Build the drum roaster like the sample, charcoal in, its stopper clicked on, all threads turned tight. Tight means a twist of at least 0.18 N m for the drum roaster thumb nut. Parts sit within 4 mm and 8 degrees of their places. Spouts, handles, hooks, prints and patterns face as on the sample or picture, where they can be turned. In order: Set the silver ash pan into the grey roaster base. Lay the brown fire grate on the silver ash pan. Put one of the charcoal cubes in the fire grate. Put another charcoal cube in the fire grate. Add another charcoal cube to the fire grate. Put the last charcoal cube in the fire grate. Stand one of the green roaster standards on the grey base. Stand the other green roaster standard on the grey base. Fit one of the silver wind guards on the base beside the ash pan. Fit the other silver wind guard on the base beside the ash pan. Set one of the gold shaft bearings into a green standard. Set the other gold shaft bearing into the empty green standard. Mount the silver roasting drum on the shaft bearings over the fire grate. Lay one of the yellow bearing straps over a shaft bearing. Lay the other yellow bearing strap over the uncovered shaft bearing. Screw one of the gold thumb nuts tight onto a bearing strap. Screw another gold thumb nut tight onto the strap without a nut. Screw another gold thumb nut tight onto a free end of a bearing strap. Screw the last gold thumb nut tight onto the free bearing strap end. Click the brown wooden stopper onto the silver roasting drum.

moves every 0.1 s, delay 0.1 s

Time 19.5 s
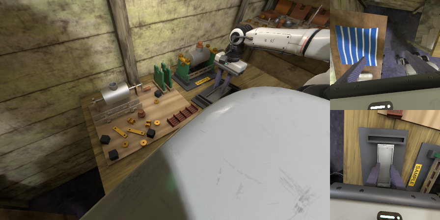C550 R569623385499600500445499583024e607539321 L360565231500600500570500572128e398499166 E454550

R480499486500518500500
R480500486500518500500
R480500486500519500500
R479500486500519500500
R479501486500518501500
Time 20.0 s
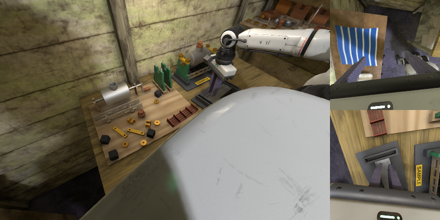C550 R558622377500600500477500597020e607539321 L360565231500600500570500572128e398499166 E454550

R480501486500518501500
R480500486499519500500
R480500486499519500500
R480500486500519500500
R480500486500519500500
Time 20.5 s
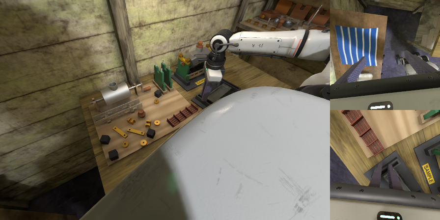C550 R547622369500600500512500599020e605539323 L360565231500600500570500572128e398499166 E454550

R480500486500519500500
R480501485500518500500
R480501485500518501500
R480500486499519501500
R480500486499519500500
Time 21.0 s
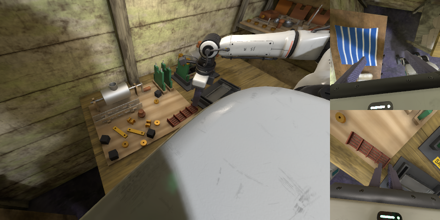C550 R536623362499600501546500589020e602539327 L360565231500600500570500572128e398499166 E454550

R480500486500519500500
R480501486500519500500
R480501486500518500500
R482505488500516500500
R486510490500513500500
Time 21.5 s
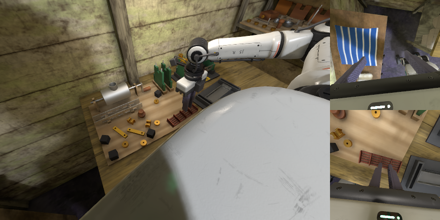C550 R525623354500600501573500568020e596540332 L360565231500600500570500572128e398499166 E454550

R492509494499508500500
hold
hold
hold
hold
R501506501
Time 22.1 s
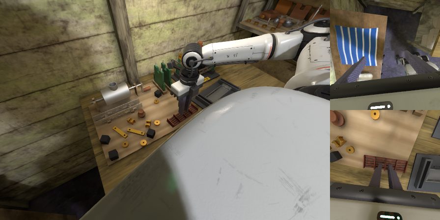C550 R522626352500600500580500561020e593541335 L360565231500600500570500572128e398499166 E454550

R501513501
R501515500
R500513499
R500508500
hold
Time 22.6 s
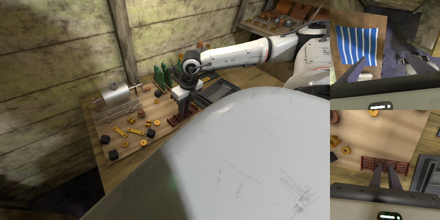C550 R522632352500600500579500561020e592542335 L360565231500600500570500572128e398499166 E454550

hold
R500499500501500500480
hold
hold
hold
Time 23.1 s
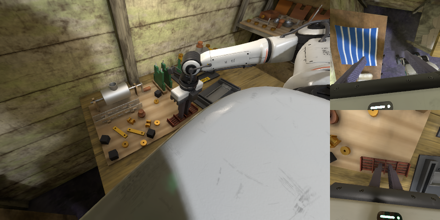C550 R522632352500600501579500561009e592542335 L360565231500600500570500572128e398499166 E454550

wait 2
R500498500
R500486500
R502473502
R515471511500499501500
R530475521
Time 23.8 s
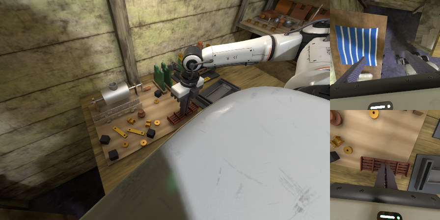C550 R523626352500600501579500561003e594541334 L360565231500600500570500572128e398499166 E454550

R540486528499499500500
R544495530500498499500e519501482 Le500500500
R544500531
R544501531501499500500
R546503531500499500500
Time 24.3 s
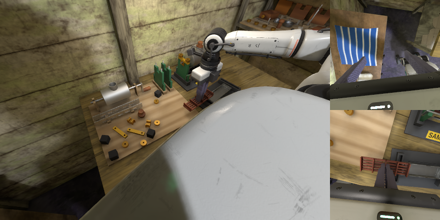C550 R543620367499600500578501563003e604540324 L360565231500600500570500572128e398499166 E454550

R545502532500498500500
R544502532
R541502530501499499500
R532507522501499499500
R520510514501499499500
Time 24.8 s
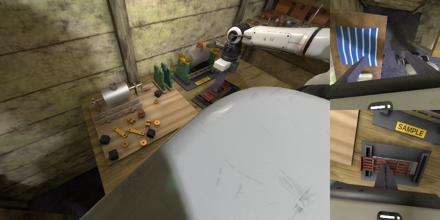C550 R568622384499600499576501565003e607539321 L360565231500600500570500572128e398499166 E454550

R509507507
hold
hold
hold
hold
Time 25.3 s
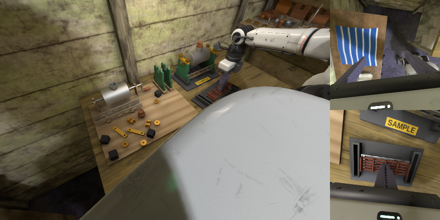C550 R573625388500600500576500565003e606539322 L360565231500600500570500572128e398499166 E454550

R499505499
R499510499
R500510499
R500506500
hold
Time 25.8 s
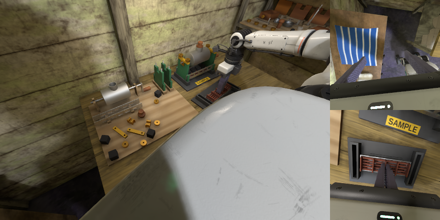C550 R573628387500600500576500565003e605539323 L360565231500600500570500572128e398499166 E454550

hold
hold
R500501500500500500510
hold
hold
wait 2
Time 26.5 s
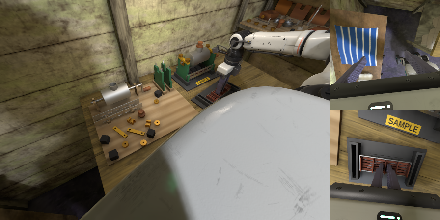C550 R573629388500600500576500565013e605539323 L360565231500600500570500572128e398499166 E454550

hold
R500493500
R500481500e504502497
R492475497500504500532e503502496
R480478493500510500500e500501500
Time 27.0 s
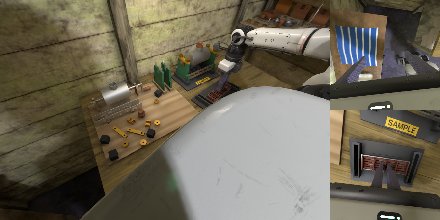C550 R573623387500600500576500565013e606539322 L360565231500600500570500572128e398499166 E454550

R470486490500515500500e496500504
R465495489500517500500e493500508
R464500488499518500500e490500510
R464501488499518500500e489500511
R464501488500518500500e489501511
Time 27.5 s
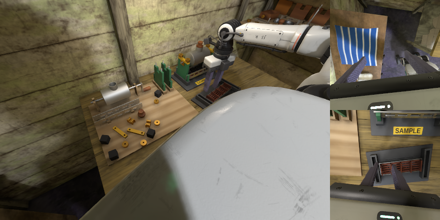C550 R555619382500600500592500540045e604539324 L360565231500600500570500572128e398499166 E454550

R464501488500517500500
R464500489500517501500
R464500490500518501500
R464501491499518500500
R464501492499518500500
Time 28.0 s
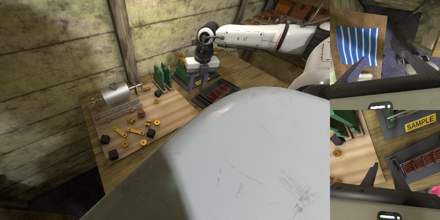C550 R536619376500600500600500507045e597540331 L360565231500600500570500572128e398499166 E454550

R464501494500518500500
R464501496500518501500
R464500500500518501500e475498516
R464500503500518500500e472497516
R464501508500517500500e468499516
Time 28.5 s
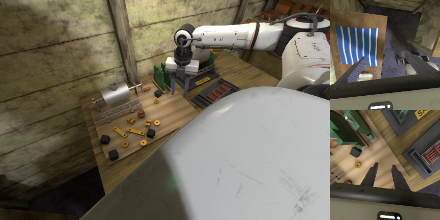C550 R516620374500600500596500474045e584541340 L360566231500600500570500572128e398500166 E454550

R464501513500517500500
R464500519501518500500
R464501523501518501500
R469504521500515501500
R478509515500510500500
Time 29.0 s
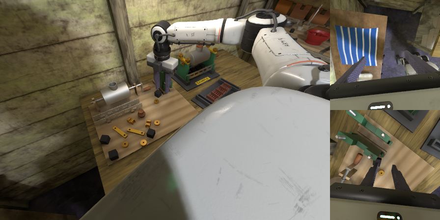C550 R496620383500600500583500444045e564541348 L360565231500600500570500572128e398499166 E454550

R488509509501506500500
R496505504
hold
R500500500
R500500500
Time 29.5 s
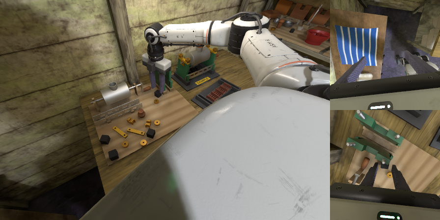C550 R492623386500600500578500437045e556542350 L360565231500600500570500572128e398499166 E454550

hold
hold
R500508500
R500516500500501500500
R500519500
R500516500
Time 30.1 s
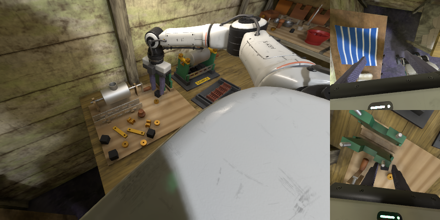C550 R492627387500600500577500437045e556544350 L360565231500600500570500572128e398499166 E454550

R500510500
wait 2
R500500499500500500479
hold
R500500500
hold
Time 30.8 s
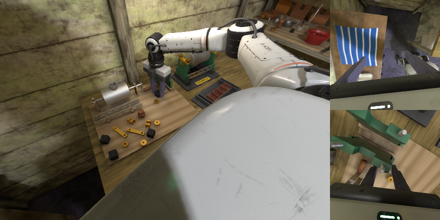C550 R492631386500600500577500437045e555545350 L360565231500600500570500572128e398499166 E454550

hold
hold
R500498500
R500487500
R500473500
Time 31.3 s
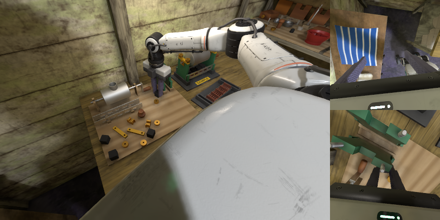C550 R492630386500600500577500437028e555545350 L360565231500600500570500572128e398499166 E454550

R503461500
R508455499
R523463497499502500500e524484496 Le500500499
R540477495499503500500
R549490494499504500500
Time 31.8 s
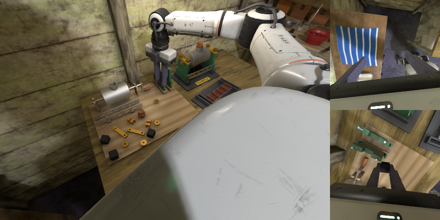C550 R499611386499600500576501435028e562539349 L360566231500600500570500572128e398500166 E454550

R551498494500504499500
R551504494500503499500
R551507494499503500500
R551508494499504500500
R550508494500504499500
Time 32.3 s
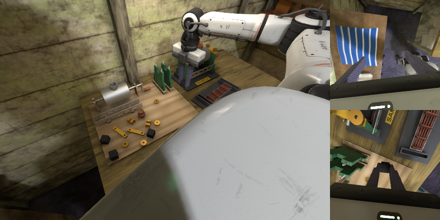C550 R527611382499600500572501430028e586539340 L360565231500600500570500572128e398500166 E454550

R550509494500503499500
R550509495500503500500
R550509495500503500500
R548509495499503499500
R535511496499503499500
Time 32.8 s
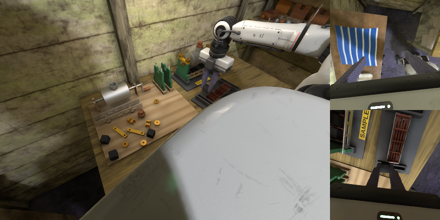C550 R554616379500600500567501426028e603539325 L360565231500600500570500572128e398500166 E454550

R521513497e509503489 Le500500500
R509509499
hold
R500500500
hold
hold
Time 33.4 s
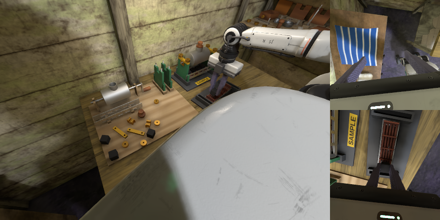C550 R562620378500600500566499424028e608540320 L360565231500600500570500572128e398500166 E454550

R500505500
R500511500
R500513500501501501500
R500512500
R500509500500500500500
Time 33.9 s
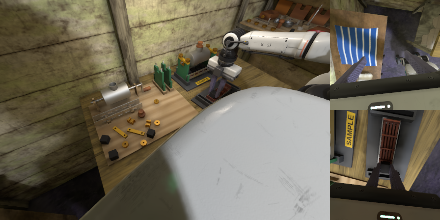C550 R562625378500600500565500424028e608540320 L360565231500600500570500572128e398500166 E454550

R500506500
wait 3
R500501500500500500500
R500501500500500500510
hold
hold
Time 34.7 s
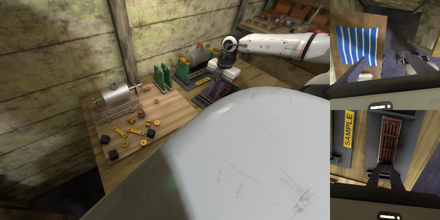C550 R562626378500600500565500424028e607540321 L360565231500600500570500572128e398500166 E454550

hold
R500493500
R500480500
R492474494500499500507
R479475485500496500500
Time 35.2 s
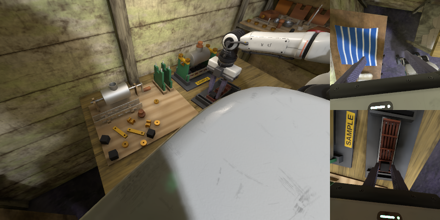C550 R562623378500600500565500424038e608540320 L360565231500600500570500572128e398500166 E454550

R467483478500494500500
R461494474500493500500
R458501471499492500500
R457502470499492500500
R457502470500492500500
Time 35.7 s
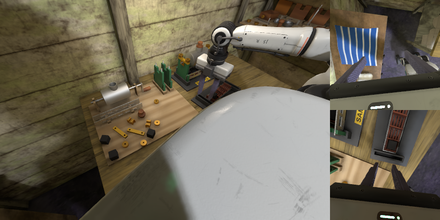C550 R545616366500600501573500432045e606539323 L360565231500600500570500572128e398500166 E454550

R457502471500492501500
R457502471499492501500
R457502470499492500500
R457502470500492500500
R458503471500492501500e465499523 Le500500500
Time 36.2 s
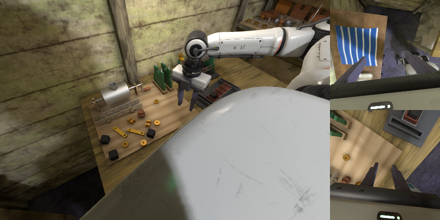C550 R521617350500600500583500444045e594540334 L360565231500600500570500572128e398500166 E454550

R458503471499492501500e461497523
R457501471499492501500
R458502470500492500500
R458502471500492500500
R465505475499493500500
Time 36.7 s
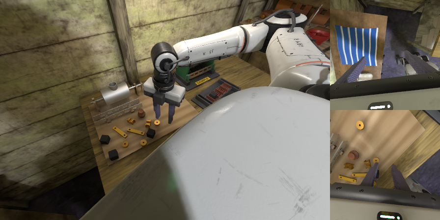C550 R498618334500600501590500457045e571540346 L360565231500600500570500572128e398499166 E454550

R476510483499495501500
R487510491
R495505497500499501500
hold
hold
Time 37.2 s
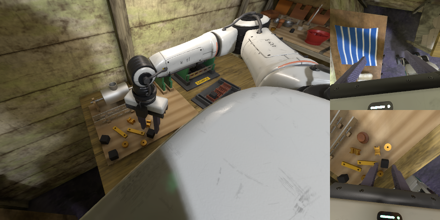C550 R486621326500600500593500464045e556542350 L360565231500600500570500572128e398500166 E454550

hold
hold
R500508501
R499516501
R499519500e495505500
R500516500e497503500
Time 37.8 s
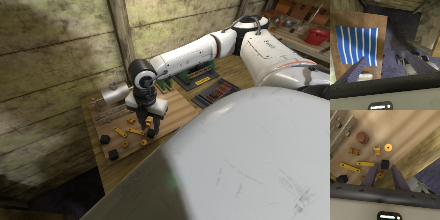C550 R486625326500600500593500464045e556544350 L360565231500600500570500572128e398500166 E454550

R500510500
hold
hold
R500499500500501500479
hold
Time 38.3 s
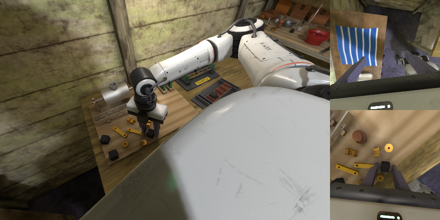C550 R486630326500600500593500464045e555545350 L360565231500600500570500572128e398500166 E454550

hold
hold
hold
hold
R500498500
R500487500
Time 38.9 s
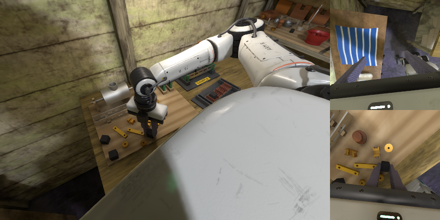C550 R486630326500600500593500464028e555545350 L360565231500600500570500572128e398500166 E454550

R502475502
R514471509500502500500
R527473518500504500500
R536482525500506499500
R541491529500507499500
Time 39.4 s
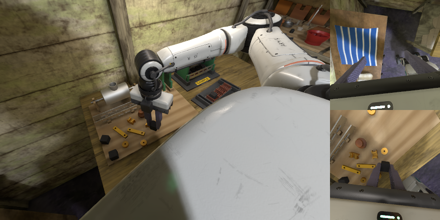C550 R492618330499600500592501461028e565540348 L360566231500600500570500572128e398500166 E454550

R542496530500507500500
R542498530500507500500
R543499530500507499500
R543498530500507499500
R542498530500507499500
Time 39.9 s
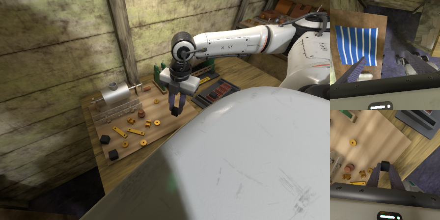C550 R514615346499600500586500449028e589540337 L360565231500600500570500572128e398500166 E454550

R542498530501508499500
R542498530501508500500
R542498530500507500500
R543498530500507499500e515503483 Le500500500
R542498530501507499500
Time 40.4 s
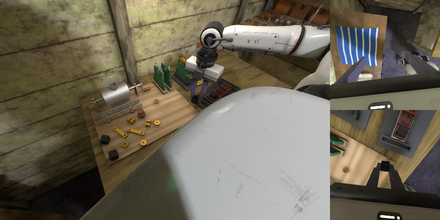C550 R538614362499600499578500437028e603539325 L360565231500600500570500572128e398500166 E454550

R542498530501507500500
R542499529500507500500
R541502530500507499500
R539506528501507499500
R527512520501505499500
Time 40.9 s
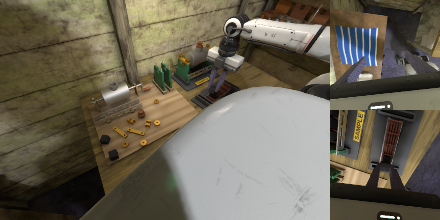C550 R561613379499600499569500428028e608540320 L360565231500600500570500572128e398500166 E454550

R515516510
R505511504
hold
R500500500
hold
